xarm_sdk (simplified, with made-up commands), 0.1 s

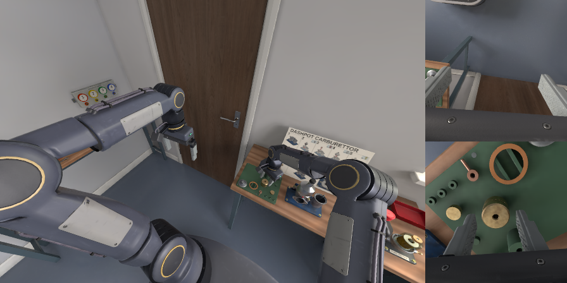R 564 -36 51, 0 0 -100, 56 83 0, 49. L 331 315 338, 0 0 -100, 0 100 0, 110. Base. Camera 47 38 741, 66 32 -68, 44 -90 0
right.set_servo_cartesian([563.8, -36.4, 51.5, 180.0, 0.2, 145.7])
right.set_gripper_position(380)
left.set_servo_cartesian([330.6, 314.9, 338.1, -180.0, -0.1, 180.0])
left.set_gripper_position(850)
base.move(0.0, 0.0, 0.0)

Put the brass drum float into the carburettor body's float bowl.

right.set_servo_cartesian([564.0, -36.6, 41.4, 180.0, 0.2, 145.7])
left.set_servo_cartesian([330.6, 315.1, 338.1, -180.0, 0.0, 180.0])
base.move(-0.1, 0.0, 0.0)
